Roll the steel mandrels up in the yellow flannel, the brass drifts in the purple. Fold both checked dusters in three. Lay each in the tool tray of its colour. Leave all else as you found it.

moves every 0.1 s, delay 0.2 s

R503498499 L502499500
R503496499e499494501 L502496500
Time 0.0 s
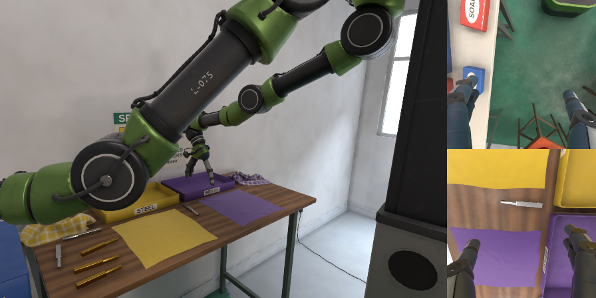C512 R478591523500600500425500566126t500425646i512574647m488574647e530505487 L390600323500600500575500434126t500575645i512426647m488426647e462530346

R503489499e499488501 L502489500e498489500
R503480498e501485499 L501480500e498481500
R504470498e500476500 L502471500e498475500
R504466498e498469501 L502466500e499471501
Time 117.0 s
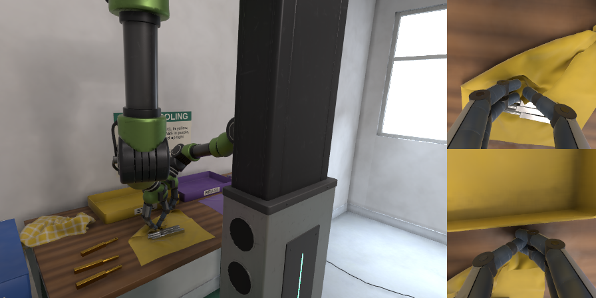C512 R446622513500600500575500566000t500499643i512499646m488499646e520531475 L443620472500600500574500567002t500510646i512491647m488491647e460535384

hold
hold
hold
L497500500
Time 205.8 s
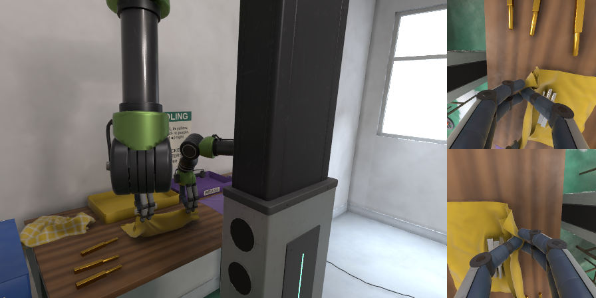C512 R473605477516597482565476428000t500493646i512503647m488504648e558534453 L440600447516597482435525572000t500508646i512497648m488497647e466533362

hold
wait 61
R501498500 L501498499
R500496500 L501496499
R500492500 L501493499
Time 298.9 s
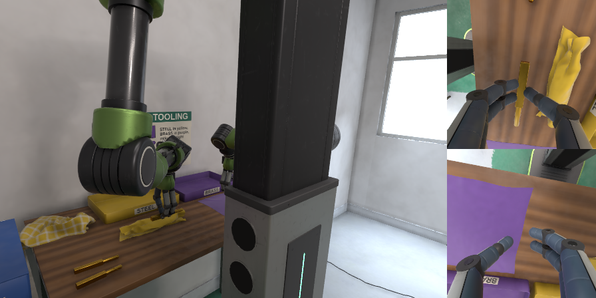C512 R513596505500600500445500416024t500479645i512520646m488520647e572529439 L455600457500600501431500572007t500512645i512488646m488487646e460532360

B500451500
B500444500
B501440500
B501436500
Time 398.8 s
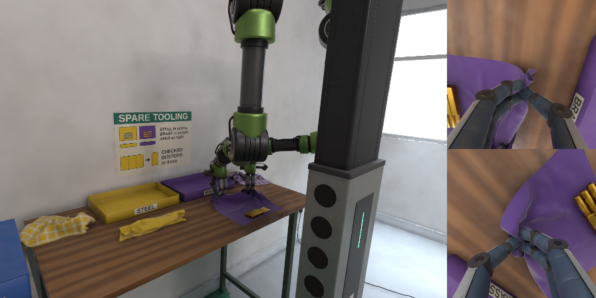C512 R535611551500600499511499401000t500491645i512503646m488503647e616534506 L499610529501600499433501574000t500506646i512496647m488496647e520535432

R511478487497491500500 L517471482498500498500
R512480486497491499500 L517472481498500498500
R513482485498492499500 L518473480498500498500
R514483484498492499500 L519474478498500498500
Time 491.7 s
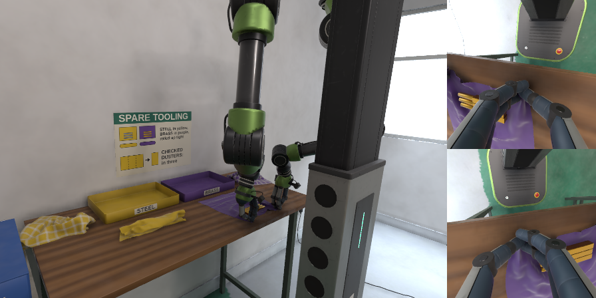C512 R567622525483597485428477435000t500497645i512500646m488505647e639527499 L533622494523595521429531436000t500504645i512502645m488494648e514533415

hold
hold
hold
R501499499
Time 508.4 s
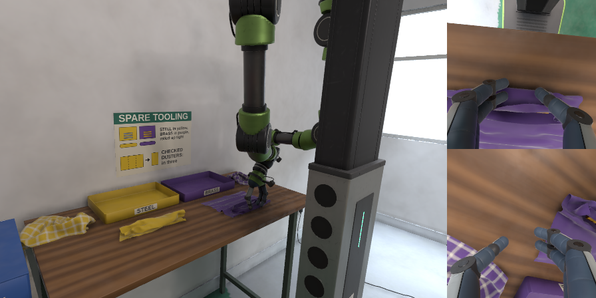C512 R556610582495598483470482406040t500471646i512528646m488528647e605535506 L539618521500600500426500433040t500529646i512472647m488472647e526533456

L488500512
L487500513
L486500513
L486500513
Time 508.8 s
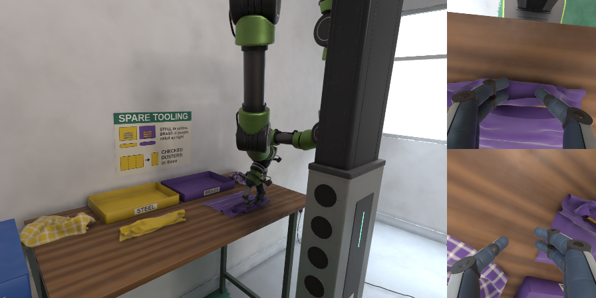C512 R556610582495598483470482406040t500471646i512528646m488528647e605535506 L536618524500600500426500433040t500529646i512472647m488472647e526533459

L486499513
L487500513
L487499513
L487499513
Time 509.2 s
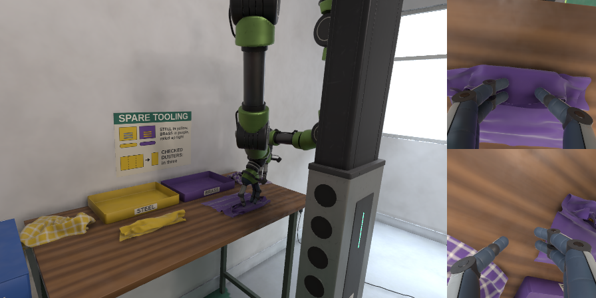C512 R556610582495598483470482406040t500471646i512528646m488528647e605535506 L531618529500600500426500433040t500529646i512472647m488472647e525532463

L488500512
L489500511501500500500
L492500508
L494499505
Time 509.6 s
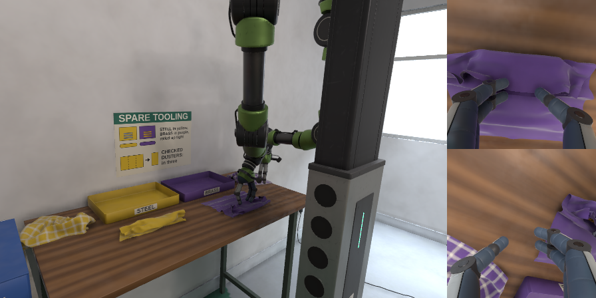C512 R556610582495598483470482406040t500471646i512528646m488528647e605535506 L528618533500600500426500433040t500529646i512472647m488472647e525530467

hold
L498499501
hold
hold
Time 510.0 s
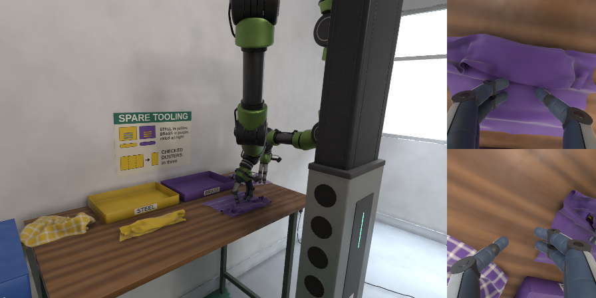C512 R556610582495598483470482406040t500471646i512528646m488528647e605535506 L526618535500600500426500433040t500529646i512472647m488472647e525530468

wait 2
R499499499501499500500t500501500m500499500 L498498499500502500500t500499500i500501500
R498499499501497500500t500505499i500497500m500496499 L494495500500505500500t500495499i500503500m500503500
R496499498502494500500t500502500i500498500m500498500 L489491500500509500500t500498500i500502500m500502500
R495499498502492500500m500499500 L486489501500512500500t500496499i500503500m500503500
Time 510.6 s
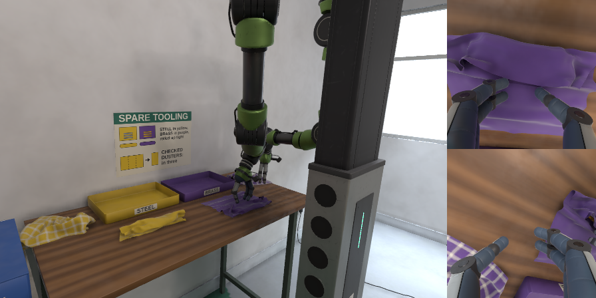C512 R556610582495598483470483406039t500471646i512528646m488528647e605535506 L525618536500600500425500434040t500529646i512472647m488472647e525530468

R494499498502490499500t500499500 L484488501500514500500t500501500i500500499m500501500
R493499498502490499500 L483488501500515500500t500501500i500499500m500499500
R492500498502490499500 L483490501500516500500i500499500m500499500
R492500497502490500500 L484491501501516501500
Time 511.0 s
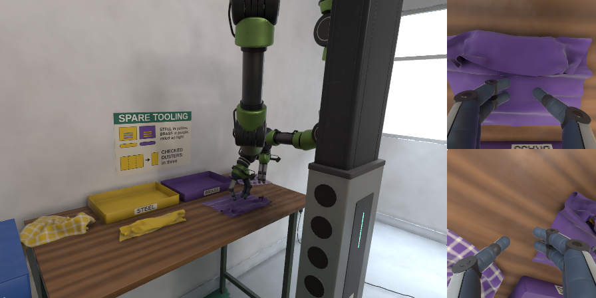C512 R555610581497599485478484404035t500473646i512526646m488526647e605535506 L521615536500600500417500444034t500526645i512475646m488475646e523531465

R493499497502490500500 L485495500500515501500
R493499496502490500500 L486497499500515501500
R493499496502490500500 L487498498500515500500
R492499496502490500500 L487499498501515500500
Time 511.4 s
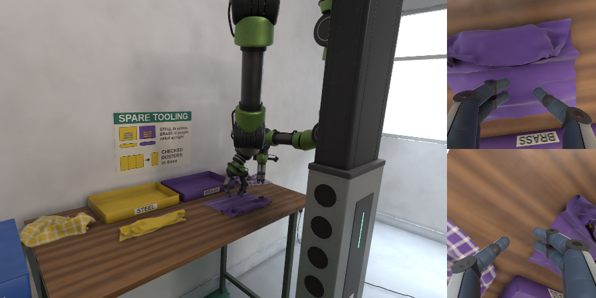C512 R552610581499599487489487402036t500473645i512526646m488526647e605535506 L516612537500600500409500459036t500527645i512474646m488474647e522532462

R492499496502490501500 L487500498501515500500
R492499496502490500500 L487500498501515500500
R491499496502490500500 L487499498500515500500
R491500496502490500500 L488500497500515500500
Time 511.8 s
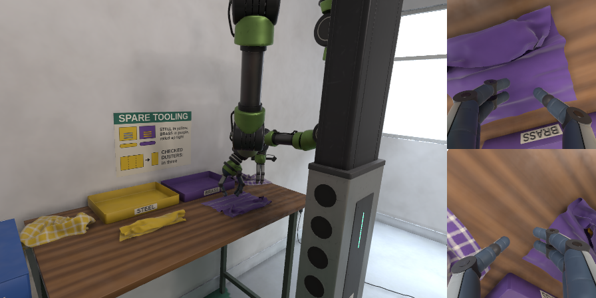C512 R550610580500599489500489401036t500473645i512526646m488526647e606535506 L512612537500600500403500475036t500527645i512474646m488474647e521533458

R491500495502490501500 L488499497500515501500
R491500494502490501500 L488500497501516501500
R491500493502490501500 L489499497500516501500
R490500493502490501500 L489499497501516500500
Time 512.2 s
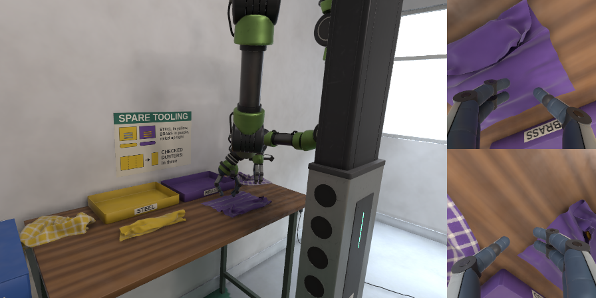C512 R547610579501600491511491401036t500473645i512526646m488526647e607535505 L508612537500600500400500491036t500527645i512474646m488474647e520534454

R490501493502490500500 L489499497500515500500
R490501493502490500500 L489500497500515500500
R490502493501489500500 L489500497500515500500
R490502493501489501500 L490500497501516500500
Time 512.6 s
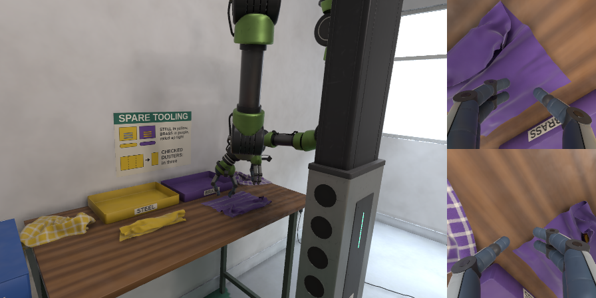C512 R543610577502600493523493403036t500473645i512526646m488526647e607535505 L504612536500600500401500511036t500527645i512474646m488474647e519534451

R489502492501489501500 L490499497501516500500
R489502491502490501500 L490499497501516500500
R489502491502490501500 L491499498500515500500
R490502492502490501500 L491500498500515500500
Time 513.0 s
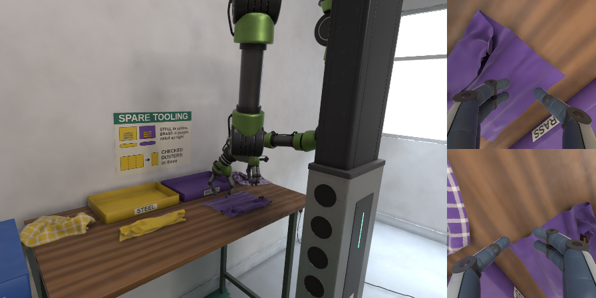C512 R540611576502600495533494406036t500473645i512526646m488526647e607535505 L501612535500600500403501526036t500527645i512474646m488474647e519535447

R489503492501490501500 L491500499500515501500
R489503492501490501500 L491500499501515501500
R489503492501490501500 L492501499501515500500
R489503491501490501500 L492503499501515500500
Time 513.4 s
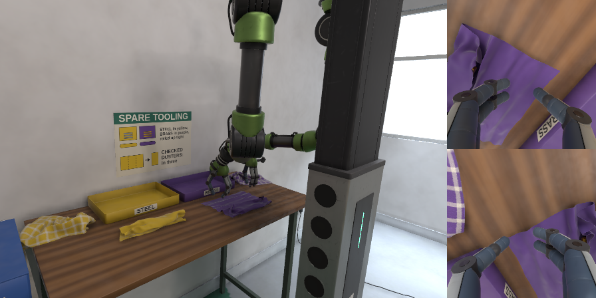C512 R537612573502600497544496410036t500473645i512526646m488526647e608535505 L498612535500600500409500542036t500527645i512474646m488474647e519535444

R489504491501490501500 L492505499500515500500
R489504492501490501500 L492506499500515500500
R489506492501489501500 L493507500500515500500
R489507492501490501500 L493508500501515500500
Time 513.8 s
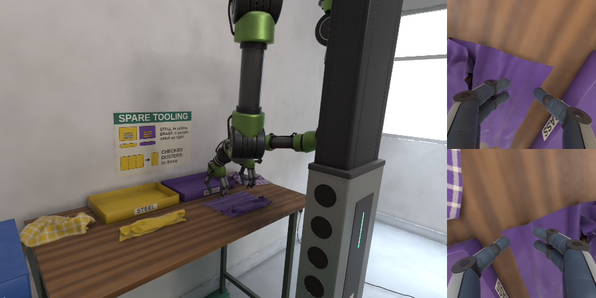C512 R533613571502600498553497415036t500473645i512526646m488526647e608535506 L495613535500600500417500556036t500527645i512474646m488474647e519535442

R489508492501491501500 L494508500501514500500
R490508493501492501500 L495507500501512500500
R492506494501493501500 L496506499500509501500
R495505495 L497504499500507500500
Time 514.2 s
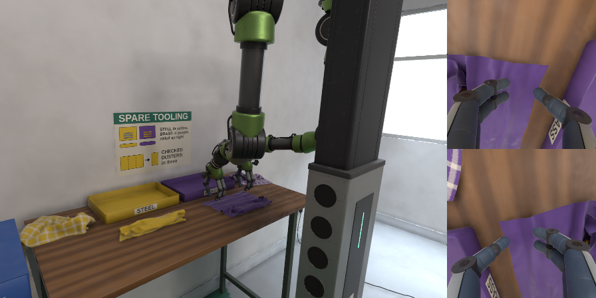C512 R529616569501600499562499422036t500473645i512526646m488526647e607535507 L493616536500600500428500569036t500527645i512474646m488474647e518535442

R498503497500497501500
hold
hold
hold
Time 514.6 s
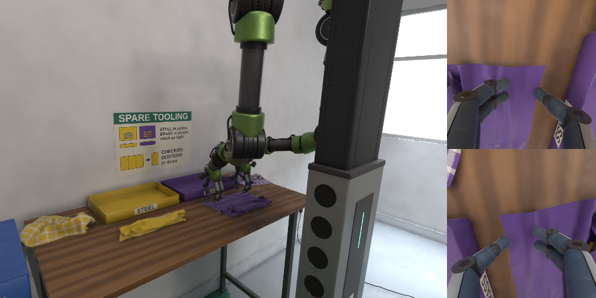C512 R528617568500600500566500425036t500473645i512526646m488526647e606535507 L492617536500600500433500574036t500527645i512474646m488474647e518535442

hold
R500503499 L501503499
R500506499 L501506499
R501509499 L501509499
R501510499 L500509500
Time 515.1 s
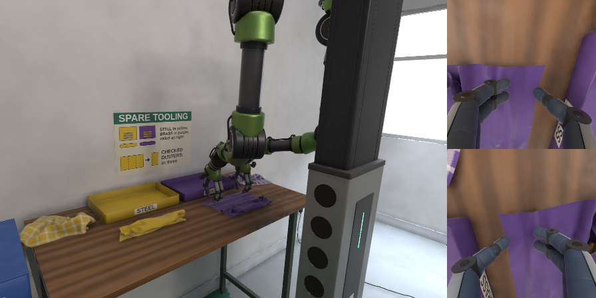C512 R528618568500600500567500425036t500473645i512526646m488526647e606535507 L492618536501600500433500574036t500527645i512474646m488474647e518535442

R501510499 L500510500
R501509499 L500509500
R501506499
hold
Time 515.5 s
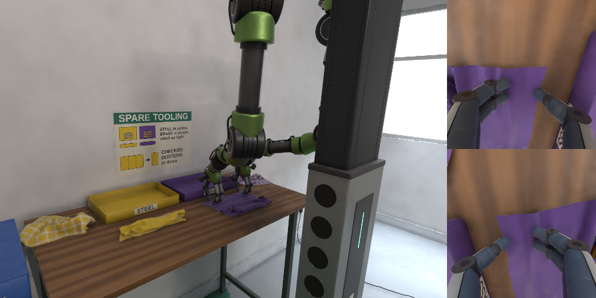C512 R528621568500600500567500425036t500473645i512526646m488526647e605535508 L492621536500600500433500574036t500527645i512474646m488474647e518535443

L501501499
hold
hold
Rt500504500i500496500m500496500 Lt500496500i500504500m500504500
Rt500505500i500495500m500495500 Lt500495500i500505500m500505500
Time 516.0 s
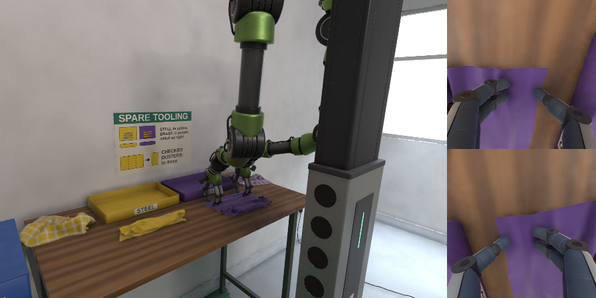C512 R528622568500600500567500425036t500473645i512526646m488526647e605535508 L492622536500600500433500574036t500527645i512474646m488474647e518535443

Rm500495500 Lt500495500
Rt500505500i500495500m500495500 Lt500495500i500505500m500505500
Rt500505500i500495500m500495500 Lt500495500i500505500m500505500
Rm500495500 Lt500495500i500505500m500505500
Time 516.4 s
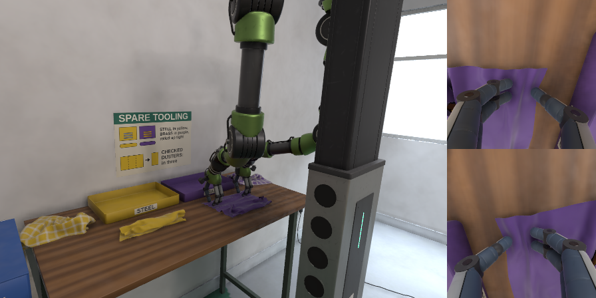C512 R528622568500600500567500425025t500478645i512521646m488521647e605535508 L492622536500600500433500574026t500522645i512479646m488479647e518535443

Rt500504500i500495500m500495500 Lt500496500i500505500m500505500
Rt500504500i500495500m500495500 Lt500496500i500505500m500505500
Rt500504500i500495500m500495500 Lt500496500i500505500m500505500
Rt500504500i500495500m500495500 Lt500496500i500505500m500505500
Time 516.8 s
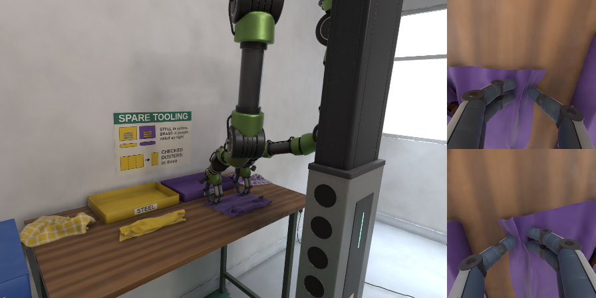C512 R528622568500600500567500425013t500484645i512514646m488514647e605535508 L492622536500600500433500574013t500516645i512486646m488486647e518535443

Rt500504500i500495500m500495500 Lt500496500i500505500m500505500
Rt500504500i500495500m500495500 Lt500496500i500505500m500505500
Rt500504500i500495500m500495500 Lt500496500i500505500m500505500
Rt500504500i500495500m500495500 Lt500496500i500505500m500505500
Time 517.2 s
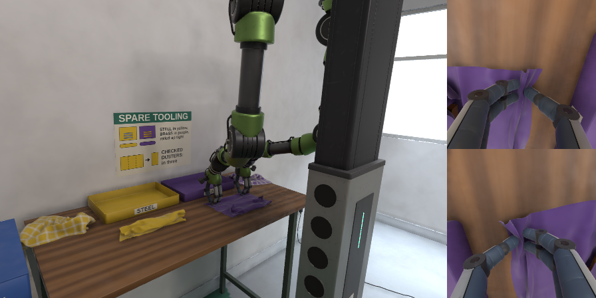C512 R528622568500600500567500425004t500488645i512509647m488509647e605535508 L492622536500600500433500574004t500512645i512491647m488490647e518535443

Rt500504500i500495500m500495500 Lt500495500i500505500m500506500
Rt500504500i500495500m500495500 Lt500495500i500505500m500506500
Rt500505500i500495500m500494500 Lt500494500i500506500m500502499
R500501499t500501499i500498499m500498499 Lt500494500
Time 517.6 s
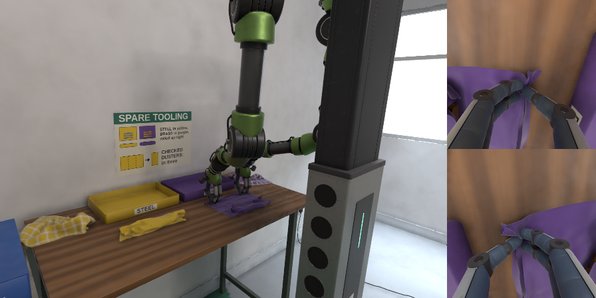C512 R528622568500600500567500425000t500491646i512505647m488505647e605535508 L492622536501600500433500574000t500508646i512495647m488494648e518535443

Rt500511495i500491496m500490496 Lt500494498i500505498m500506498
Rt500521489i500483491m500483491 Lt500485492i500513493m500515494
Rt500527484i500479488m500478488 Lt500477486i500521489m500522490
Lt500474483i500523487m500523488
Rt500526485 Li500522488
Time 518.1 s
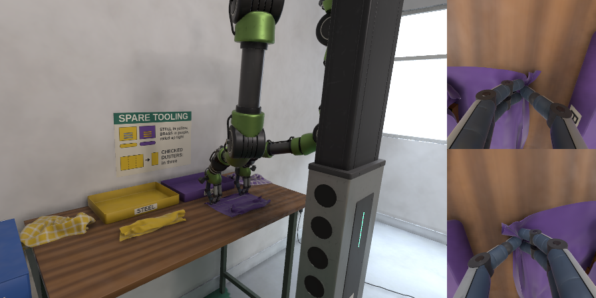C512 R528622567500600500567500425000t500492646i512503647m488504647e605535508 L492622536500600500433500574000t500507646i512496648m488495647e518535443

hold
L501502499t500475484
R500501499
L501501500
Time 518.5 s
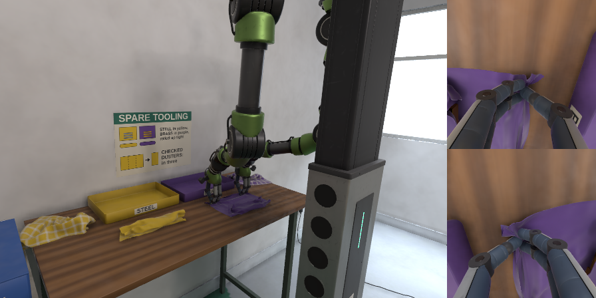C512 R528622567500600500567500425000t500492645i512503647m488503647e605535508 L492622536500600500433500574000t500506646i512497647m488496647e518535443

L501501500
R500501499 L502501500
hold
R499501498
L501501500
hold
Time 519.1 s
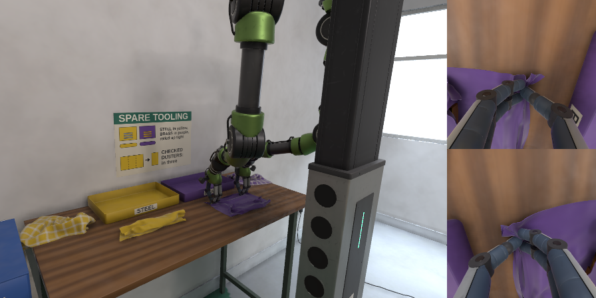C512 R527622567500600500567500425000t500492645i512503647m488503647e605535508 L492622536500600500433500574000t500506646i512497647m488496647e518535444

hold
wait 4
R500498499 L501499500
R499495499 L501496500
R499491500 L501491501
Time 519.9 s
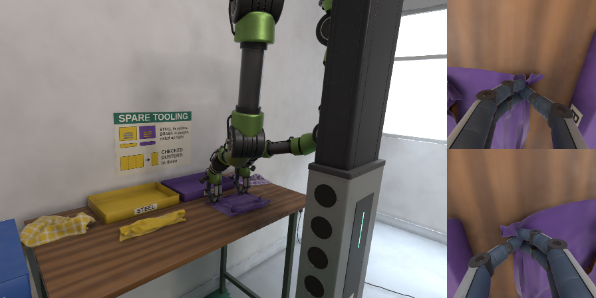C512 R527622567500600500567500425000t500492645i512503647m488503647e605535508 L492622536500600500433500574000t500506646i512497647m488496647e518535444

R498487501 L501487501
R498485501 L500486501
R498486501 L500487501
R499489500 L500490501
